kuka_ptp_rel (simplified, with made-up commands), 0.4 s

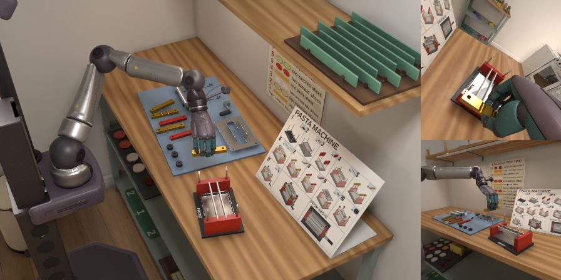R joints -42 56 -92 92 25 67 59, 494 -196 167, 2 -4 -100, -21 -98 3, 16, tips 15 32 124, 21 62 126, 4 62 124, -13 61 122, -28 59 109. Torso joints 618. Base. Camera -47 -1334 1290, 33 68 -65, 90 -44 -1

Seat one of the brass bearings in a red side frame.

PTP_REL {A1 4.19, A2 0.68, A3 1.83, A4 1.36, A5 1.68, A6 -4.17, A7 -2.32}
GRIP(0.5)
